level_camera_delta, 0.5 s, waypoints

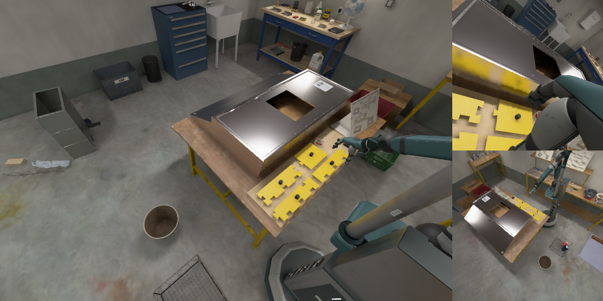R 616 715 585, 1 100 0, -21 1 98, 87, tips 15 -3 125, 24 98 126, 6 101 126. Base. Camera 1087, 4 77 63, 100 -5 0

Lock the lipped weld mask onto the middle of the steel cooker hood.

R408606508500479501482t500508499i500491499m500485500 B500500500
